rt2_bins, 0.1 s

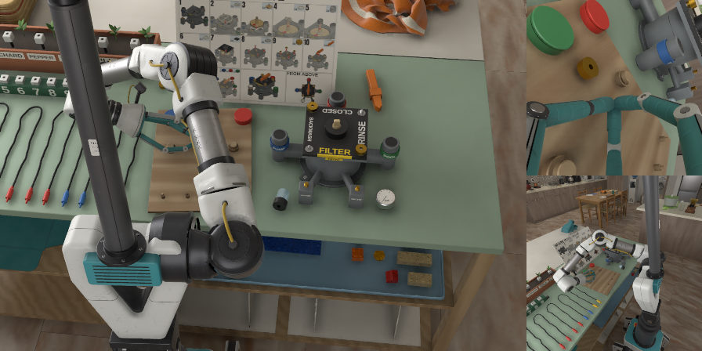R 524 -65 44, 0 -89 -45, -87 -22 44, 0, tips 0 -6 199, 5 3 200, -5 3 200. Base. Camera -538 -305 1411, 57 4 -82, 4 -100 -2

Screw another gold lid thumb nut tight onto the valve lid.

0 129 127 132 139 132 130 231 128 121 128 135 132 129 121 132 129 128 128 128
